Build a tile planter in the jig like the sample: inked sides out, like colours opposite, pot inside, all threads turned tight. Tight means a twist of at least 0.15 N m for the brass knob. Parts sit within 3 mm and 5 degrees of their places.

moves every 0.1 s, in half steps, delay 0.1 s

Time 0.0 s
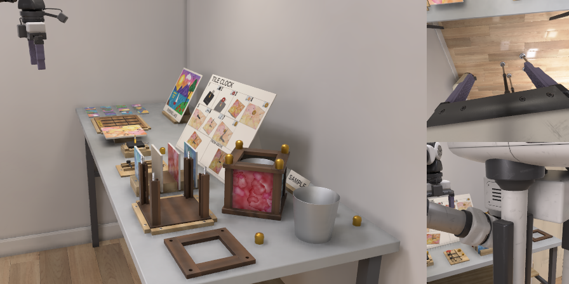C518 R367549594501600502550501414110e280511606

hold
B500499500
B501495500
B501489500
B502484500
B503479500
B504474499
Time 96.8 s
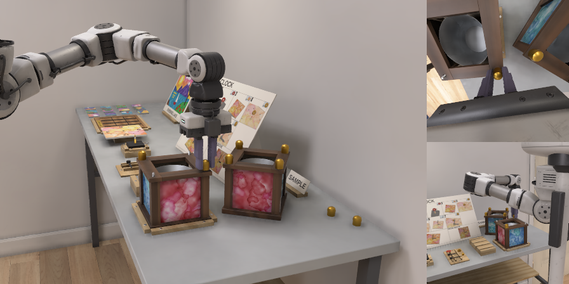C518 R497594499500600500590500544020e429528559

R500506500498610500500
R500504500500616500500
R500504500500616500500
R500504500500616500500
R500504500500616500500e504530503
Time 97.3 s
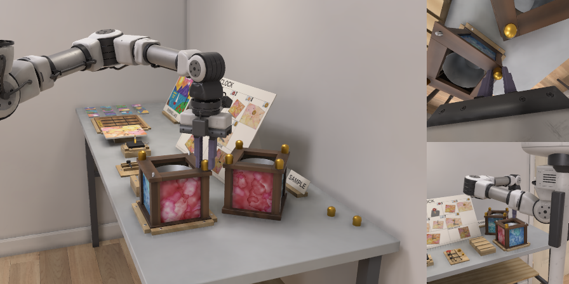C518 R497594499500600500590500456020e429532559

R500504500498616500500
R500504500498616500500
R500504500500616500500
R500504500500616500500
R500504500498616500500
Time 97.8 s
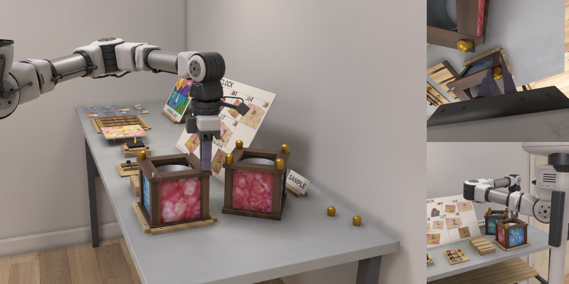C518 R497594499500600500508500400020e430537560

R500504500498616500500
R500504500500616500500
R500504500500618500500
R500504500498618500500
R500504500498616500500
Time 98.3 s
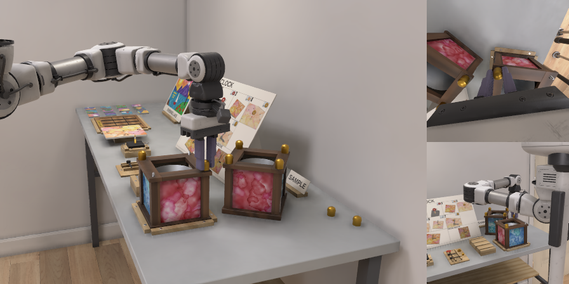C518 R497594499500600500418500443020e430540560

R500504500500616500500
R500504500500616500500
R500504500500616500500e502516500
R500504500500616500500
R500504500500616500500
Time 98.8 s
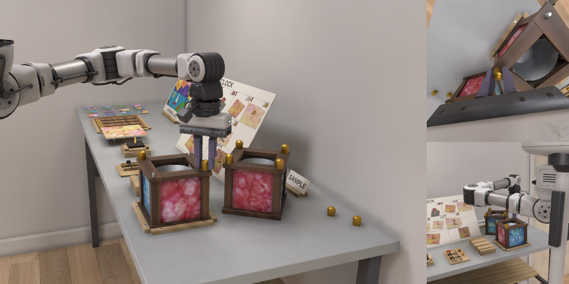C518 R497594499500600500409500541020e430543560

R500504500500616500500
R500504500500616500500
R500504500500616500500
R500502500500616500500
R500502500500616500500e504514498
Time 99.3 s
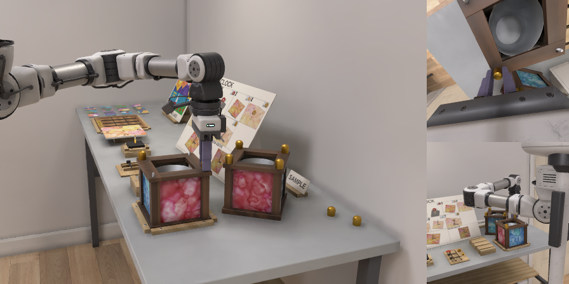C518 R497594499500600500489500599020e431544560

R500504498500608500510
R500502498500570500508
hold
R502502500
R500500502500492500500
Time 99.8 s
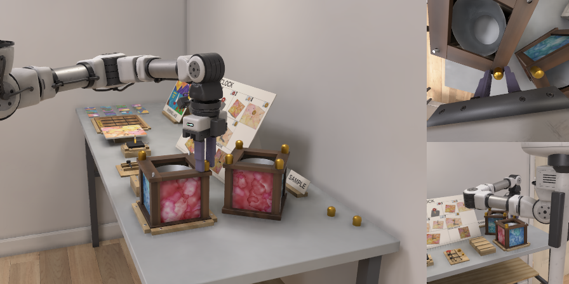C518 R497594499500600500558500581028e431547560

R500500502500454500500
R500500500500412500500
R500500500500390500500
R500500500500384500500
R500500500500384500500e500496500
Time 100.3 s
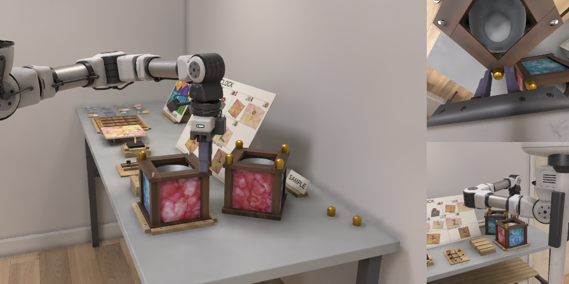C518 R497594499500600500510500600028e431545560

R500500500500384500500
R500500500500384500500
R500500500500384500500
R500500500500384500500
R500500500500384500500e500500500
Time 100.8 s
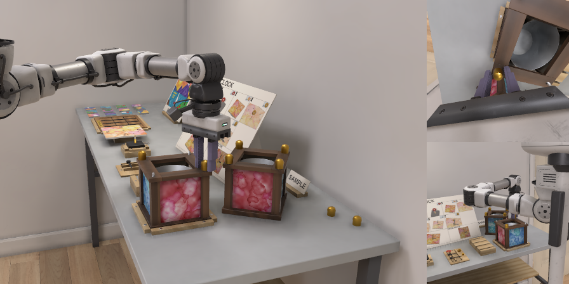C518 R497594499500600500418500558028e431543560

R500500500500386500500
R500500500500386500500
R500500500500384500500
R500500500500384500500
R500500500500384500500
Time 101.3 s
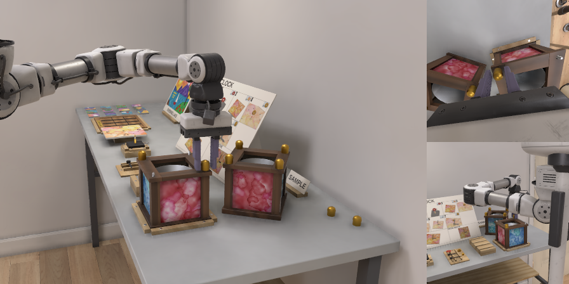C518 R497594499500600500409500458028e430541560

R500500500500384500500
R500500500500384500500
R500500500500384500500e498492500
R500500500500386500500
R500500500500386500500
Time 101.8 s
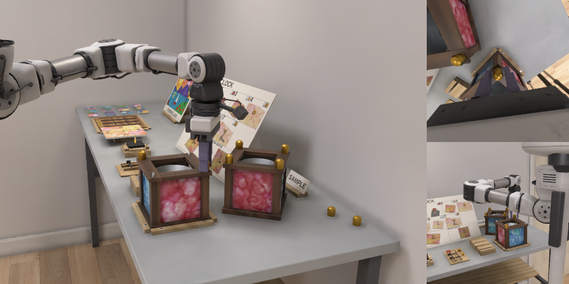C518 R497594499500600500491500400028e430538560

R500500500500384500500
R500500500500392500500
R500500500500430500500
hold
hold
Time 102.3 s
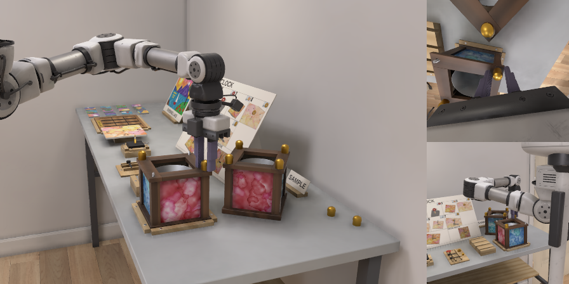C518 R497594499501600500573499432028e429534560

R500500500500500500472
hold
hold
hold
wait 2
R500500500500508500500
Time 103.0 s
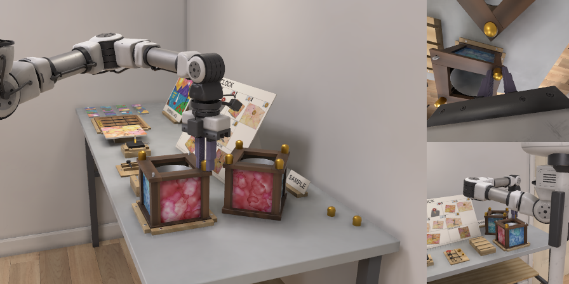C518 R497594499500600500575499434020e429534560

R500500500500548500500e502516502
R500500500500590500500
R500500500500610500500
R500500500500614500500
R500500500500616500500
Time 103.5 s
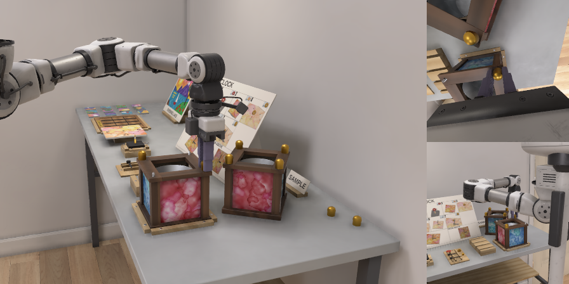C518 R497594499500600500531500405020e430537560

R500500500500616500500
R500500500500616500500
R500500500500616500500
R500500500500616500500
R500500500500616500500
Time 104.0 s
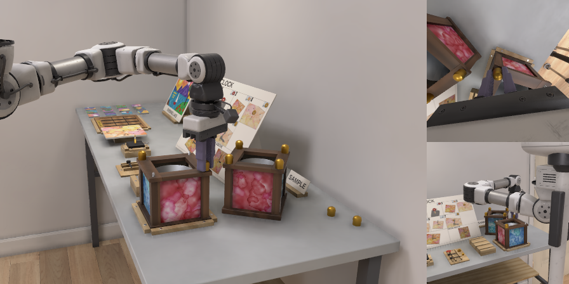C518 R497594499500600500433500426020e430540560

R500500500498616500500e500520502
R500498500498614500500
R500498500500614500500
R500498500500616500500
R500498500500616500500
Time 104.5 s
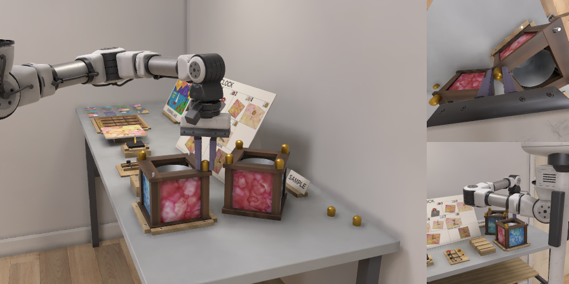C518 R497595499500600500402500520020e430543560

R500498500500616500500
R500498498500616500500
R500498498500616500500
R500498500498616500500
R500498500498616500500
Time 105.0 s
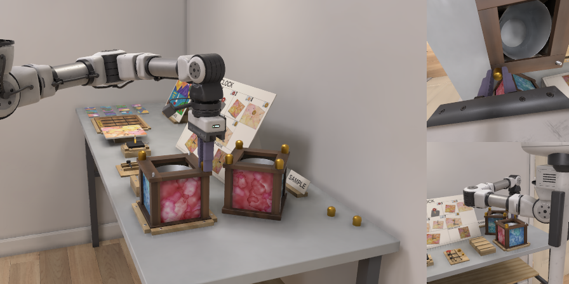C518 R497595499500600500469500595020e431544560

R500498500500616500500e504514498
R500498500500608500510
R500498500498568500509
R500498500498526500500
hold
